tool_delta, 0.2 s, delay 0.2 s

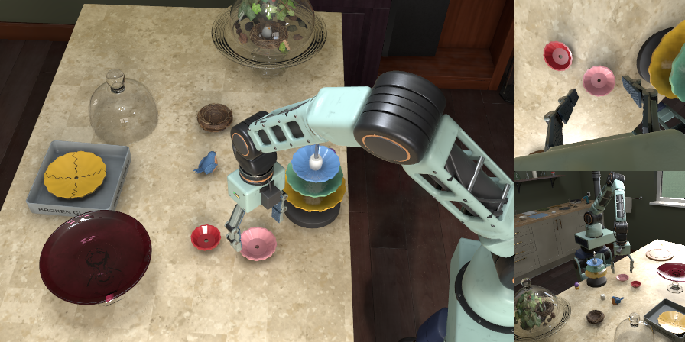R -4 1072 746, 0 100 0, 77 0 64, 99. Base. Camera 1143, 0 77 64, 100 0 0

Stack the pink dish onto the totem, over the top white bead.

R500500505500500500500
